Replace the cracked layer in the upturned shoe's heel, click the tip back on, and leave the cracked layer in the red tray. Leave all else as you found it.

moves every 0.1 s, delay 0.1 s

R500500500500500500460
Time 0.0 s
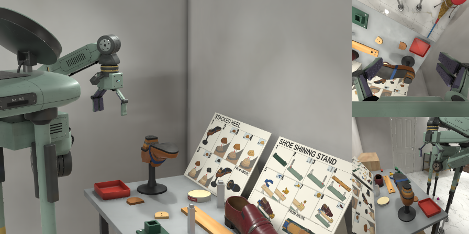C512 R446605732500600500423500564120e369588746

R503501503500497500460
R508503508500493500460
R517506517500484500460
R527510527500475500460
R534513534500468500462e520491502
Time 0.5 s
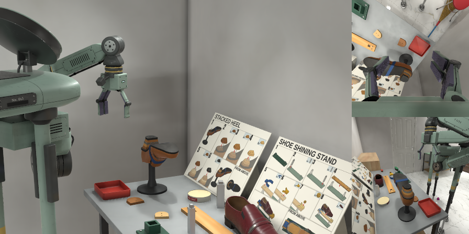C512 R452607738500600500412500547089e371585746

R537514537501465500500e525495507
R537514537501465499500e530502512
R538514537501465499500e531504512
R537514537501466499500e533509514
R536513535501467499500e534509513
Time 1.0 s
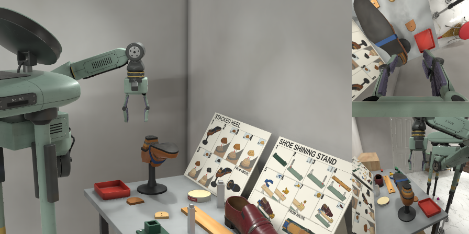C512 R471614757499600499401499488060e387585751

R530512530501471499500
R521508521501480499500
R511504512501489499500
R505501505501495499500
hold
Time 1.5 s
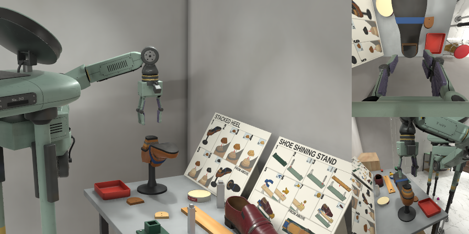C512 R480618767500600499409500458060e396587754

hold
R500501499
R500508500
R501516500
R501525500
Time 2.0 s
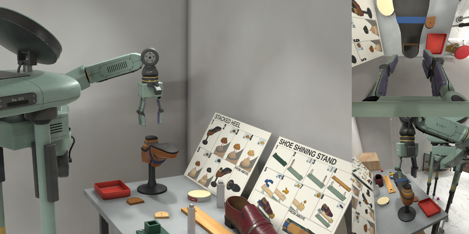C512 R480621767500600500410500457060e395588755

R501531499
R500528500
R500521500
R500510500
hold
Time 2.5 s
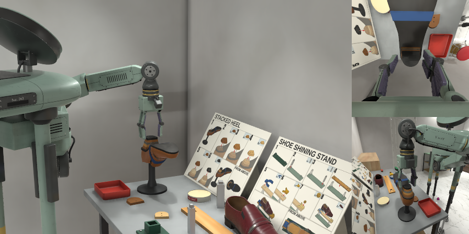C512 R481632767500600500409500458060e393593757

hold
R500499500500500500460
R500499500500500500460
R500500500500500500460
R500500500500500500460
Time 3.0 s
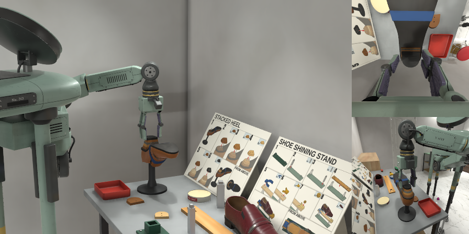C512 R481632767500600500409500457047e393593757

R500500500500500500460
R500500501500500500490
R500500501500500500490
R501500501500500500490
hold
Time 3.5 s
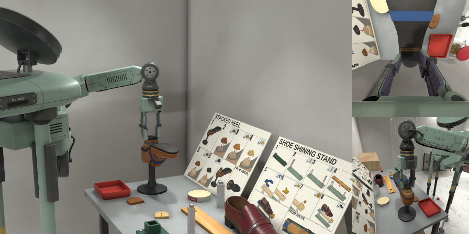C512 R480632767500600500409500458041e393593757

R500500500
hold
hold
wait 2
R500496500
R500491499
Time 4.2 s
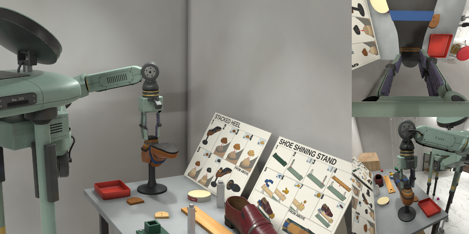C512 R480632767500600500409500458041e393593757

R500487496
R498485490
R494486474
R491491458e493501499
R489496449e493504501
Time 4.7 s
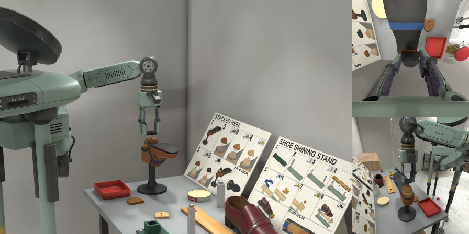C512 R478626757500600501409501458042e392590755

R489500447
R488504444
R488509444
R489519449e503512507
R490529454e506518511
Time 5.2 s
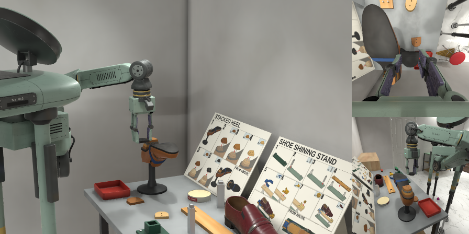C512 R473629729500600501409501457040e389590755

R492540462
R493547469
R495553476e508524512
R497554483499500500490e511535516
R498556487e510533514
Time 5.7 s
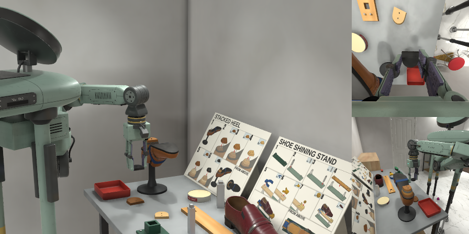C512 R470653715500600500409500458039e393601761

R498556491e506526510
R498553494
R499551496
R500540498
R500527499
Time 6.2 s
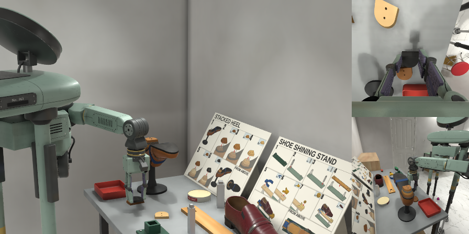C512 R470679712499600500409499458039e397612765

R499515500
R499510500
R500505500
hold
hold
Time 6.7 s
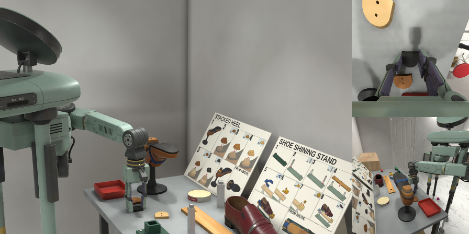C512 R470684712500600500409500458039e397614765

R500500501500500500519
hold
hold
hold
hold
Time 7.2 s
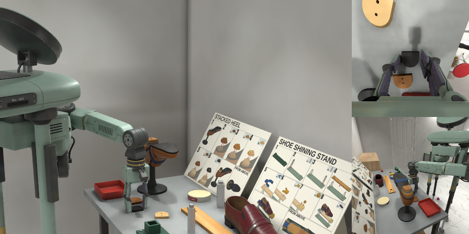C512 R470684712500600500409500458058e397614765

hold
R500499499
R500492499
R500482500500500500506
R500466501
R500454502
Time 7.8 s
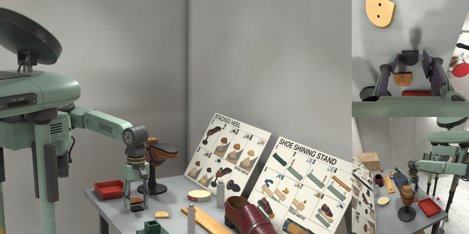C512 R469679712500600500409500458060e396611764

R501445504
R502444506
R503443510
R503444513
R504445519
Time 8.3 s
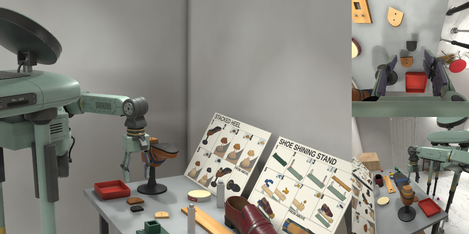C512 R470651715500600500409500458064e393601760

R505450525
R507455534
R509462541
R511474548
R512484554
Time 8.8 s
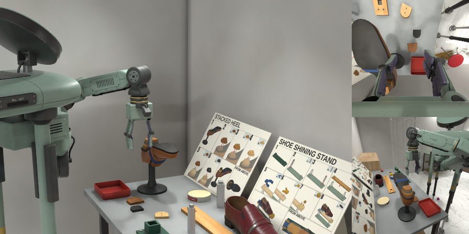C512 R473628731500600499409500458064e393597759

R512493557
R512498559e506503502
R512503556e503494498
R511507552e504494498
R508513537
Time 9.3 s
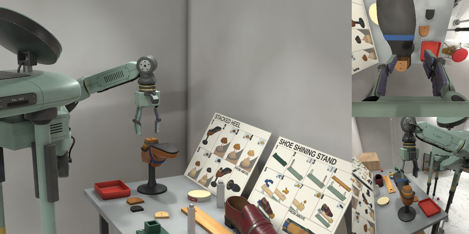C512 R479626759500600499409499458064e395597759

R505519521
R502521509
R500519503
R500512500
hold
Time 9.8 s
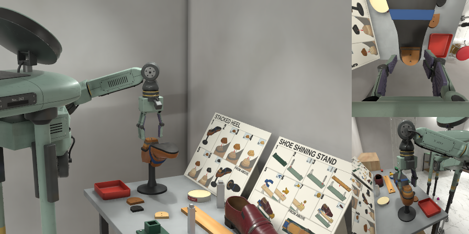C512 R480634767500600500409500458064e395601761

R500500500
R500500501500500500460
R500500500500500500460
R500500500500500500460
R500500500500500500460
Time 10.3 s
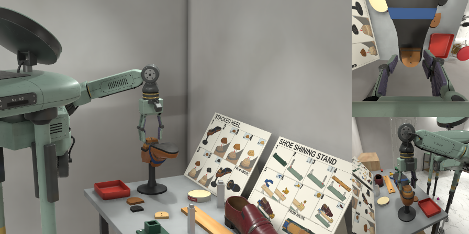C512 R480635767500600500409500458054e395601761

R500500500500500500460
R500500500500500500460
R500500500500500500490
R500500500500500500490
R500500500500500500490
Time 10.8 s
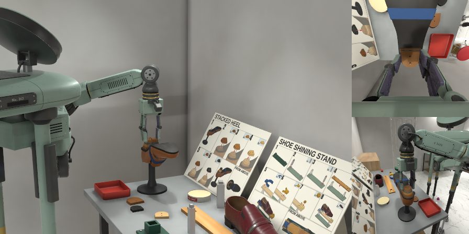C512 R480635767500600500409500458043e395601761

hold
hold
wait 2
R500493500
R500486499
R500482492
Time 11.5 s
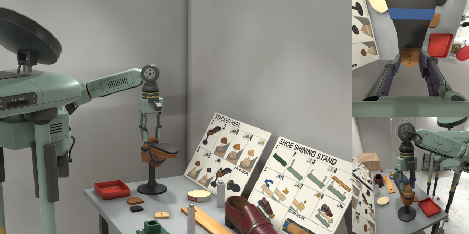C512 R480632767500600500409500458043e395600761

R499483482
R498487465
R497493451
R497498443
R497500443
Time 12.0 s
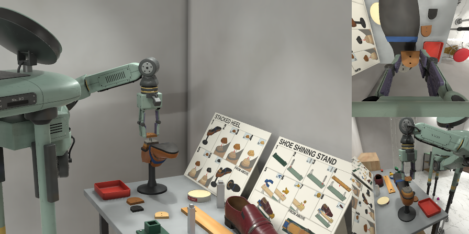C512 R480627748500600501409500458043e395595758

R497502442
R497503441
R498504441
R497505442e519498500
R497506442e524499500
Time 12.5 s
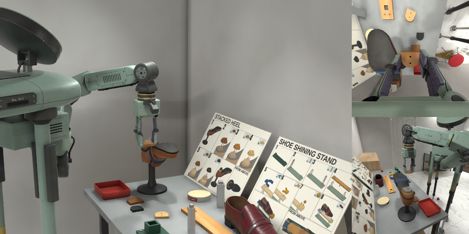C512 R478628718500600501409500458043e400590756

R497508443e530502501
R498514445e533504500
R498523448e538511502
R498533452e539515502
R498540459e540521503
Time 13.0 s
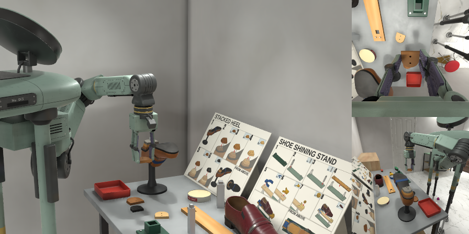C512 R477638691500600501409500458043e418593756

R498547467e537526503
R499551474e530523502
R499555481e523519501
R500555486
R500555491
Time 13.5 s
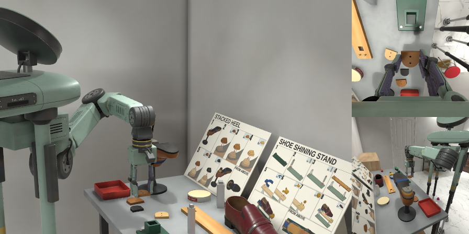C512 R477664679499600500409499458043e433603757

R500554494
R500541498
R499528499
R500517500500500499500
R500511500
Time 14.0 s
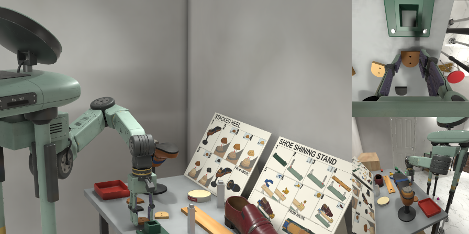C512 R477683677500600500409500458043e437609757

R500506501
hold
hold
hold
R500500500500500500519
hold
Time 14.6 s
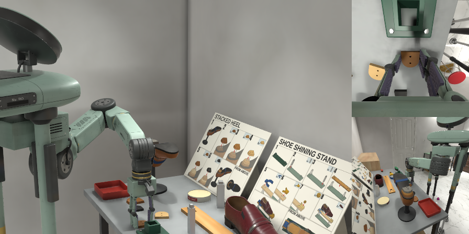C512 R477684677500600500409500458043e438610758

hold
hold
hold
hold
R500496500
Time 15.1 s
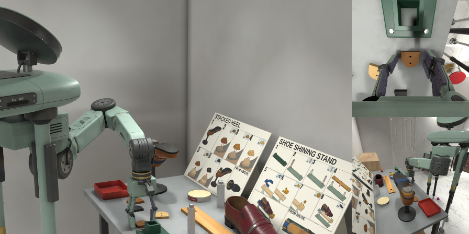C512 R477684677500600500409500458062e438610758

R500488500
R501475501500500500506
R500461502
R500450504
R501446507
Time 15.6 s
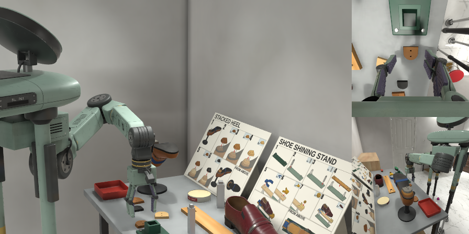C512 R477669678500600500409500458068e433604757

R501445512
R501447517
R501449525
R502454532e479499505
R502460538
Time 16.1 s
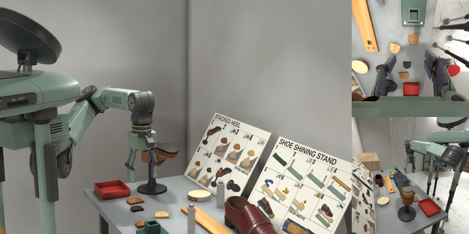C512 R477643688501600500409500458068e422599758

R502467544
R503474551
R503482555e466498503
R503489556e465495501
R503491557e465490498
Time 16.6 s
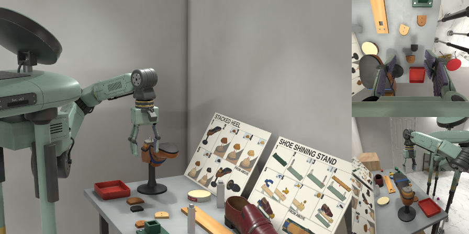C512 R478630713500600499409500458068e407600761

R503493558e473496499
R504493559e479498499
R503494557e482495497
R503494558e486494497
R503496558e492499499
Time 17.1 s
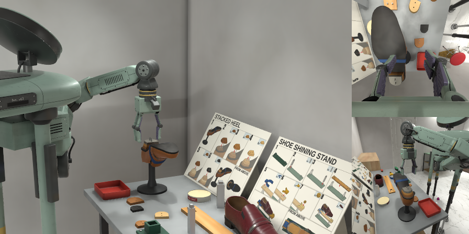C512 R479627742500600499409499458068e397598760

R503498559
R503502553
R502507544e499500500
R502513529e495496498
R501519515e494499499
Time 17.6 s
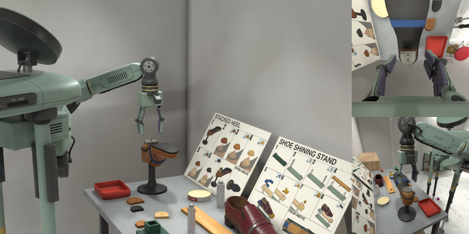C512 R480629766500600499409499458068e396599760

R501522504
R501521500
R500515500
R500507500
hold
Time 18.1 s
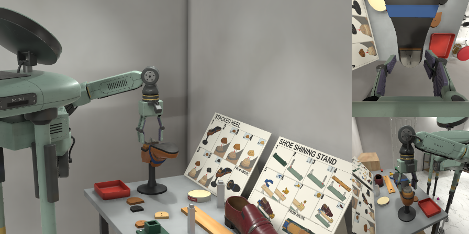C512 R480637768500600500409500458068e394602761

hold
R500500500500500500460
R500500500500500500460
R500500500500500500460
R500500500500500500460
R500500500500500500460
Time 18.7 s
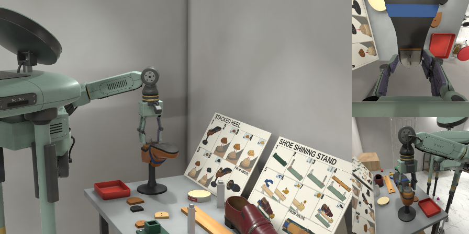C512 R480637767500600500409500458050e394602761

R500500500500500500490
R500500500500500500490
R500500500500500500490
hold
hold
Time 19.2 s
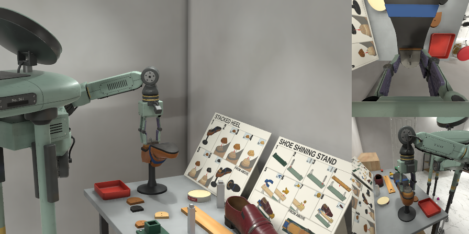C512 R480637767500600500409500458047e394602761

hold
hold
R500493500
R500486500
R500479499
R497478499
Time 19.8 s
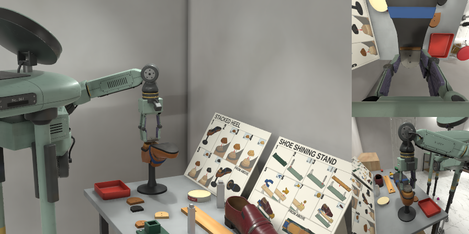C512 R480632767500600500409500458047e395599760

R485483495
R471492490
R459503485
R454511483
R453520483e451512491
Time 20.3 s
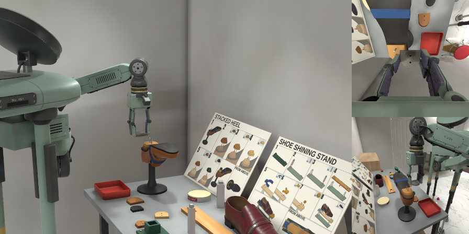C512 R465630762501600501409501458047e380600757

R456525484e451504484
R461533485e454506483
R466541487e459515486
R475547491499501500500
R482550493
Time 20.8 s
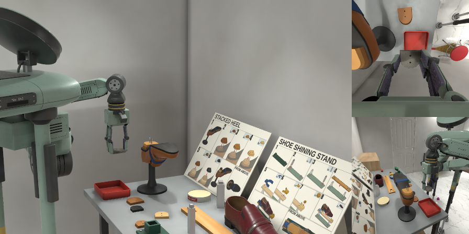C512 R447648755500600500409500458047e359606750

R488551495
R492548497
R496536499
R498524499
R500511500
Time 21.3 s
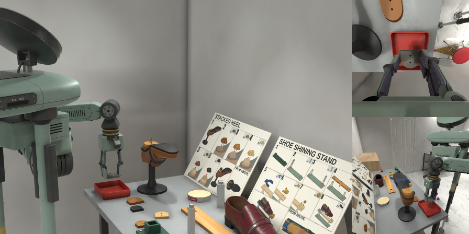C512 R443669753500600500409500458047e353618750

hold
hold
R500500500
R500501500
R500505500
R500511500
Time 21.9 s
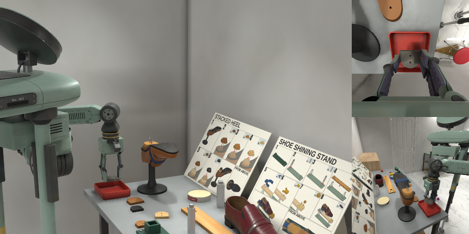C512 R443670753500600500409500458047e353618750

R501521500
R501526501
R500524500
R500517500
R500511500
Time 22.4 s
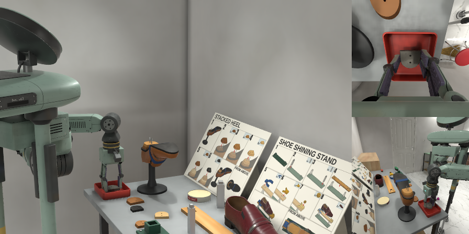C512 R443681753500600500409500458047e353624751

R500508500
R500505500
hold
hold
hold
R500500500500500500511
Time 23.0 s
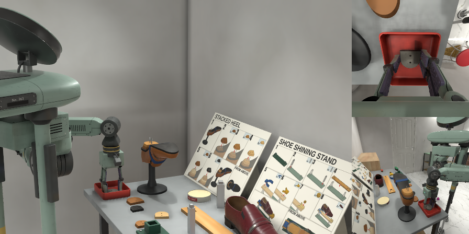C512 R443683753500600500409500458047e353625751

hold
hold
hold
R500496500
R500488500
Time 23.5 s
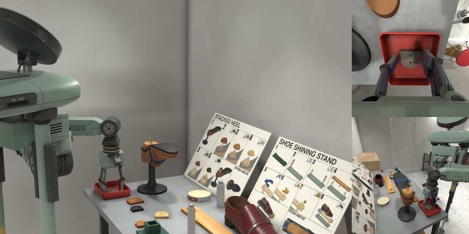C512 R443683753500600500409500458058e353624751

R500478500
R500468500500501500500
R502458498500502500508
R504451495500503500500
R508447491500504500500
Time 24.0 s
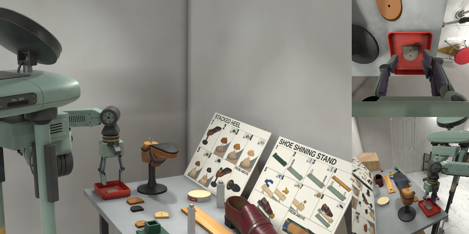C512 R444668753500600500408500460062e354616750

R512447486500505500500
R517451481500505501500
R521456476500505501500
R526459470500505500500
R528465467499504500500
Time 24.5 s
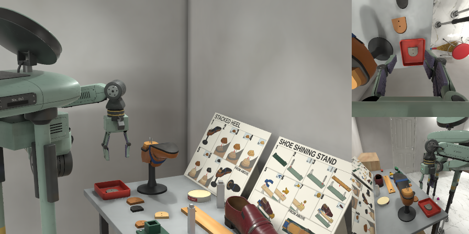C512 R452643744500600501405500468066e366601752

R531470463499504500500
R533476462499504500500e540471500
R534479460500504500500e546479503
R535481459500504500500e552488506
R535486458499505499500e557497507
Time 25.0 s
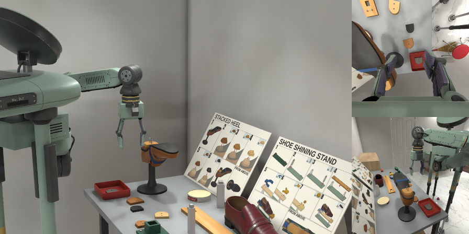C512 R468629725499600501403500474066e389589754

R536493458499505499500e558498504
R534505459500505499500e559506504
R532520462500504500500e556512503
R527534469499504500500e545515502
R521543477499504499500
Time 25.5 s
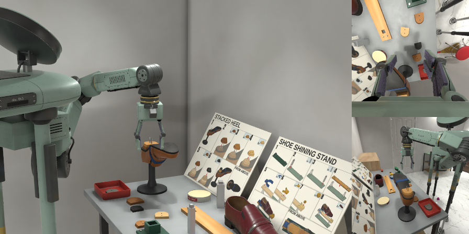C512 R486631704499600500402499482066e417592756

R515550483500504499500
R510554488500505499500
R506556492500505499500
R503554496499504499500
R501546498499503499500
